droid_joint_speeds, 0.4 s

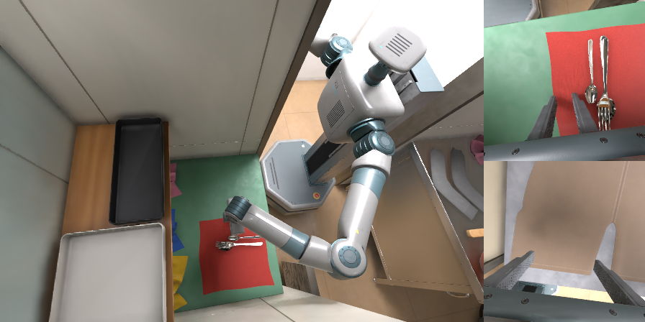R joints 93 51 -83 124 97 -97 74, 492 -239 930, 0 0 -100, 0 -100 0, 128. L joints 98 59 -106 100 92 -80 -140, 596 400 832, 0 0 -100, 0 100 0, 33. Torso joints 612. Base. Camera 697 551 1850, -16 -38 -91, -98 14 12

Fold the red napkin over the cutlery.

[0.00, 0.00, 0.00, 0.00, 0.00, 0.00, 0.00, 0.00, -0.05, 0.00, -0.01, -0.02, -0.03, 0.04, -0.01, 0.64, 0.000, 0.000, 0.000, 0.000]
